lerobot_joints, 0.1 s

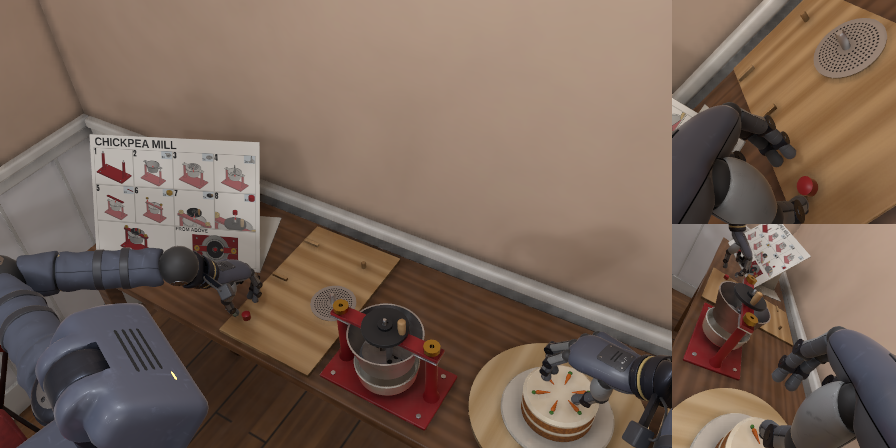R joints 92 53 -80 66 140 -82 -71, 584 -264 229, 3 34 -94, 7 94 34, 36, tips 15 21 124, 24 73 126, 6 72 125, -10 40 66, -21 39 60. L joints 117 90 -129 127 53 -56 54, 448 379 56, 0 0 -100, -100 -9 0, 35, tips 15 -22 124, 23 -72 125, 6 -72 125, -10 -40 66, -21 -39 60. Torso joints 566. Camera -11 -473 1096, 49 56 -67, 70 -71 -9
{"right_j1.pos": 91.9, "right_j2.pos": 52.9, "right_j3.pos": -79.8, "right_j4.pos": 65.9, "right_j5.pos": 140.2, "right_j6.pos": -82.1, "right_j7.pos": -71.4, "right_grip.pos": 38, "right_thumb_x.pos": 15.2, "right_thumb_y.pos": 21.3, "right_thumb_z.pos": 124.1, "right_index_x.pos": 23.6, "right_index_y.pos": 72.6, "right_index_z.pos": 125.6, "right_middle_x.pos": 6.2, "right_middle_y.pos": 72.1, "right_middle_z.pos": 125.0, "right_ring_x.pos": -10.2, "right_ring_y.pos": 39.9, "right_ring_z.pos": 66.0, "right_little_x.pos": -21.2, "right_little_y.pos": 39.0, "right_little_z.pos": 59.5, "left_j1.pos": 117.4, "left_j2.pos": 90.4, "left_j3.pos": -128.9, "left_j4.pos": 127.3, "left_j5.pos": 53.2, "left_j6.pos": -55.6, "left_j7.pos": 53.8, "left_grip.pos": 37, "left_thumb_x.pos": 15.2, "left_thumb_y.pos": -21.7, "left_thumb_z.pos": 124.1, "left_index_x.pos": 23.5, "left_index_y.pos": -71.6, "left_index_z.pos": 125.4, "left_middle_x.pos": 6.4, "left_middle_y.pos": -72.1, "left_middle_z.pos": 125.4, "left_ring_x.pos": -9.8, "left_ring_y.pos": -40.1, "left_ring_z.pos": 66.1, "left_little_x.pos": -21.1, "left_little_y.pos": -39.0, "left_little_z.pos": 59.7, "t1.pos": 566.5}

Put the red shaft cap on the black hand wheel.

{"right_j1.pos": 91.9, "right_j2.pos": 52.9, "right_j3.pos": -79.8, "right_j4.pos": 65.9, "right_j5.pos": 140.2, "right_j6.pos": -82.1, "right_j7.pos": -71.3, "right_grip.pos": 37, "right_thumb_x.pos": 15.4, "right_thumb_y.pos": 21.4, "right_thumb_z.pos": 124.1, "right_index_x.pos": 23.2, "right_index_y.pos": 73.3, "right_index_z.pos": 125.8, "right_middle_x.pos": 5.5, "right_middle_y.pos": 72.4, "right_middle_z.pos": 125.0, "right_ring_x.pos": -10.2, "right_ring_y.pos": 39.8, "right_ring_z.pos": 65.8, "right_little_x.pos": -20.9, "right_little_y.pos": 38.9, "right_little_z.pos": 59.6, "left_j1.pos": 115.4, "left_j2.pos": 89.9, "left_j3.pos": -130.0, "left_j4.pos": 126.8, "left_j5.pos": 50.4, "left_j6.pos": -53.4, "left_j7.pos": 55.9, "left_grip.pos": 28, "left_thumb_x.pos": 15.1, "left_thumb_y.pos": -24.9, "left_thumb_z.pos": 124.1, "left_index_x.pos": 23.5, "left_index_y.pos": -66.6, "left_index_z.pos": 125.3, "left_middle_x.pos": 6.4, "left_middle_y.pos": -67.1, "left_middle_z.pos": 125.4, "left_ring_x.pos": -9.9, "left_ring_y.pos": -40.2, "left_ring_z.pos": 65.8, "left_little_x.pos": -20.9, "left_little_y.pos": -38.9, "left_little_z.pos": 59.8, "t1.pos": 566.5}
